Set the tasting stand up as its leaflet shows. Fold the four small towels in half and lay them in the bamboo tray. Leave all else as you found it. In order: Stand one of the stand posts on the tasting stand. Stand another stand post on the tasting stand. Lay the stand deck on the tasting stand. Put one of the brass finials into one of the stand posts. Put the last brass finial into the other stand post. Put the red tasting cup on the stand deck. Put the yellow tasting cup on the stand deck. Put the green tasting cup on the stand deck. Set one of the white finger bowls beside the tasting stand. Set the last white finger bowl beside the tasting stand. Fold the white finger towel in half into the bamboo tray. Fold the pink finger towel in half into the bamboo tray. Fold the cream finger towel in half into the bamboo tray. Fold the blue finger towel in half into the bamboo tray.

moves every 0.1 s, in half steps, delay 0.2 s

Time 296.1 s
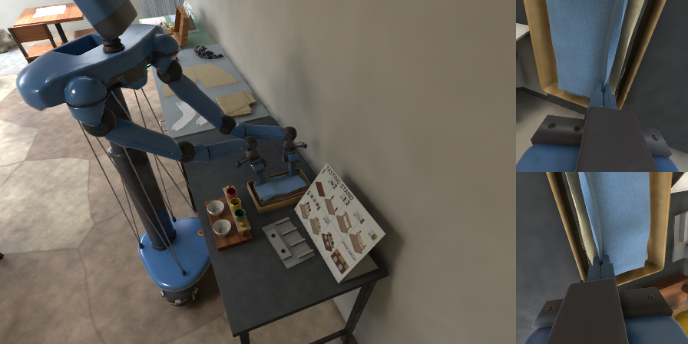C543 R493789537524595479532472409005e408717515 L534789551509596474467527590006e450725577

hold
hold
hold
R496500499499500502525 L501498503501500498524
hold
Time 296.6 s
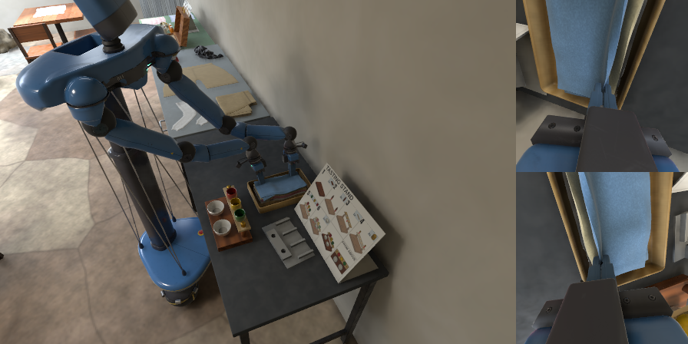C543 R493789537524595479532472409005e409717516 L534789551509596474467527590006e450724577

hold
hold
hold
L498500499
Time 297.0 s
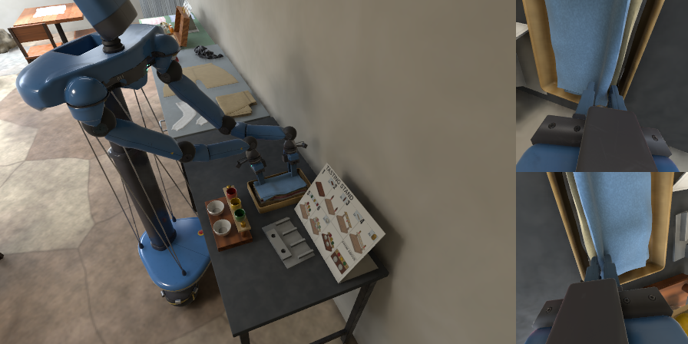C543 R493789537523595479532472410025e409716516 L534789551509596474468527591030e450725577

hold
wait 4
R499498497
hold
hold
